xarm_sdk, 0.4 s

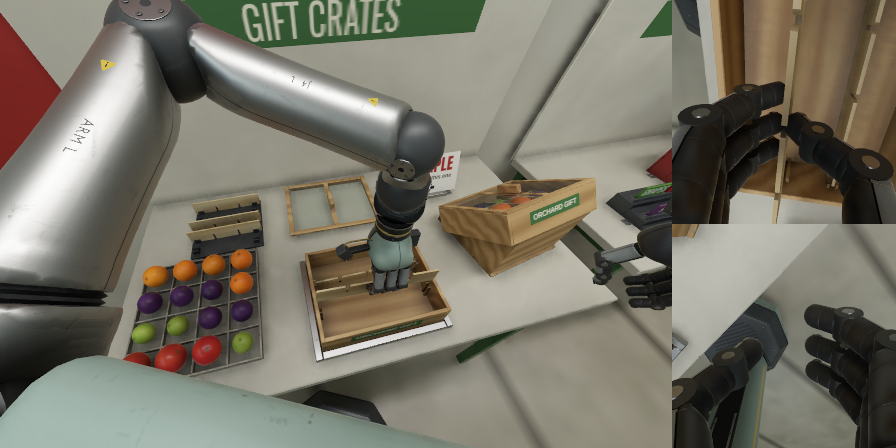R 426 -424 204, -1 0 -100, -26 -97 0, 30, tips 0 -24 144, 23 23 146, 0 23 146, -23 23 146. L 389 -24 132, -13 0 -99, 90 41 -12, 0, tips 0 9 144, 23 -6 147, 0 -7 146, -23 -7 146. Base. Camera 130 14 608, 63 13 -77, 20 -98 0
right.set_servo_cartesian([426.3, -424.5, 203.9, 179.9, 0.7, -15.0])
right.set_gripper_position(199)
right.move_thumb(0.0, -24.4, 144.4)
right.move_index(23.0, 22.8, 146.3)
right.move_middle(0.0, 22.8, 146.3)
right.move_ring(-23.0, 22.8, 146.3)
left.set_servo_cartesian([389.5, -24.5, 131.8, -173.3, -3.1, 114.3])
left.set_gripper_position(0)
left.move_thumb(0.0, 9.4, 144.4)
left.move_index(23.0, -6.5, 146.9)
left.move_middle(0.0, -6.9, 146.1)
left.move_ring(-23.0, -7.2, 146.3)
base.move(0.0, 0.0, 0.0)

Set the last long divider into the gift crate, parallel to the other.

right.set_servo_cartesian([426.2, -425.2, 203.6, 179.9, 0.7, -15.0])
right.set_gripper_position(202)
right.move_thumb(0.0, -24.9, 144.5)
right.move_index(23.0, 23.2, 146.4)
right.move_middle(0.0, 23.2, 146.4)
right.move_ring(-23.0, 23.2, 146.4)
left.set_servo_cartesian([391.4, -26.8, 120.4, -172.0, -3.5, 115.6])
left.move_thumb(0.0, -4.3, 137.8)
left.move_index(23.0, 3.6, 142.6)
left.move_middle(0.0, 0.1, 143.2)
left.move_ring(-23.0, -0.1, 143.4)
base.move(0.0, 0.1, 0.0)
